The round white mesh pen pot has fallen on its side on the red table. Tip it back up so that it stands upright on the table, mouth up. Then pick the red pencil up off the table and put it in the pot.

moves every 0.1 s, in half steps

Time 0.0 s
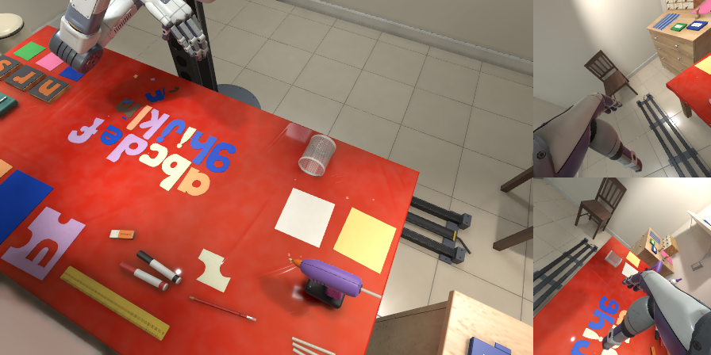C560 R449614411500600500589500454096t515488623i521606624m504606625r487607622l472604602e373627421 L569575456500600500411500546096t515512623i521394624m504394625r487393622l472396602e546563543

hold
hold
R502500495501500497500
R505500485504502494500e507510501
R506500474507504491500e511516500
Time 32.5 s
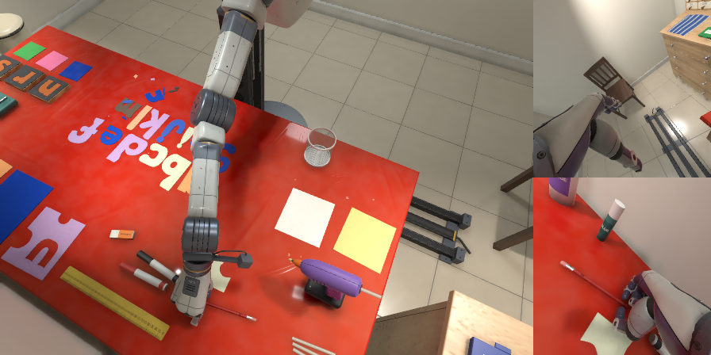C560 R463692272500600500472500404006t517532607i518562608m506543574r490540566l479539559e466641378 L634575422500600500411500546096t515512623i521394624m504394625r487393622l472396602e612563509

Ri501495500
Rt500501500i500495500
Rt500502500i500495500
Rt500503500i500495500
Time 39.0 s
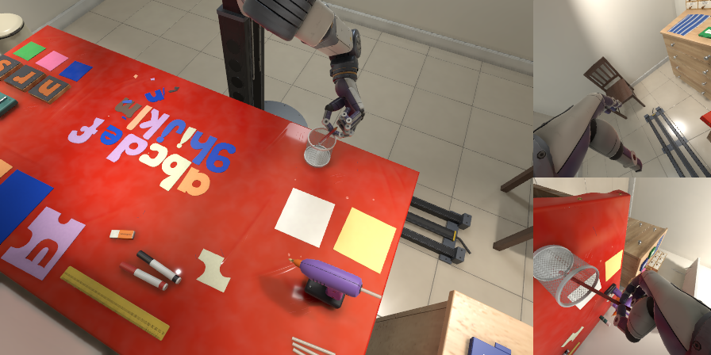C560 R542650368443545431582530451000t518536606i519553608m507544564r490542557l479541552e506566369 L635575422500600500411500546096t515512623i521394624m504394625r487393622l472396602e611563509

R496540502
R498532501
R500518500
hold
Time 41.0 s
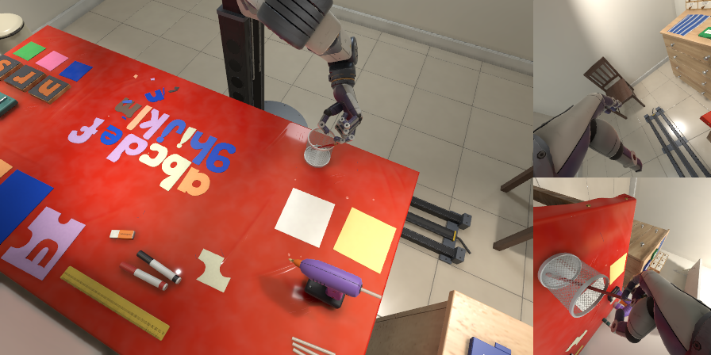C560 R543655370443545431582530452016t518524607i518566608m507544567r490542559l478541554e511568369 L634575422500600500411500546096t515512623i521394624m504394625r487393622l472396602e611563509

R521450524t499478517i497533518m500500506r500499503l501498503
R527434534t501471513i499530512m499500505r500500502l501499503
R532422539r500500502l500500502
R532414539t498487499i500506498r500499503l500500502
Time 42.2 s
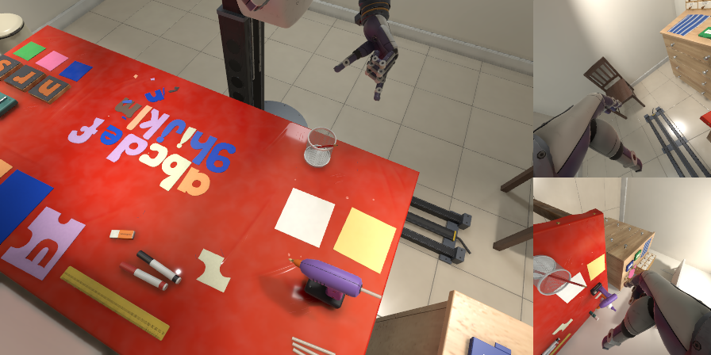C560 R554620384443545431582530452070t515488623i515603625m506543574r490540566l479539559e510549379 L635575422500600500411500546096t515512623i521394624m504394625r487393622l472396602e612563509

hold
hold
hold
hold
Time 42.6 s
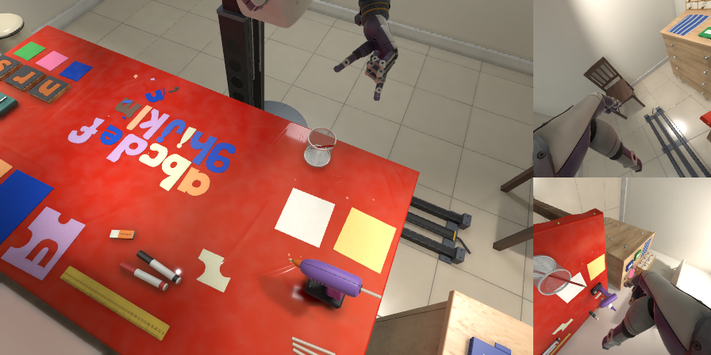C560 R554620384443545431582530452070t515488623i515603625m506543574r490540566l479539559e510549379 L634575422500600500411500546096t515512623i521394624m504394625r487393622l472396602e612563509

hold
hold
hold
hold
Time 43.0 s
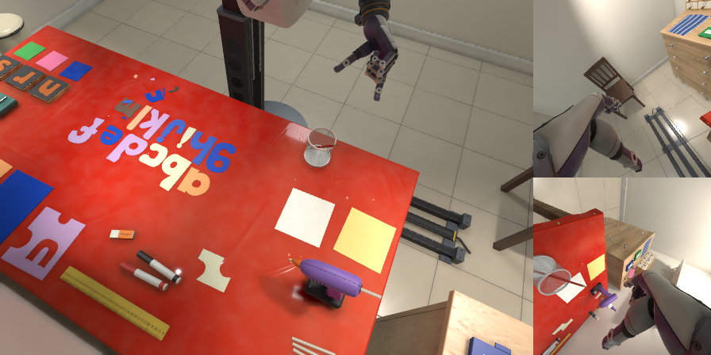C560 R554620384443545431582530452070t515488623i515603625m506543574r490540566l479539559e510549379 L634575422500600500411500546096t515512623i521394624m504394625r487393622l472396602e612563509

done
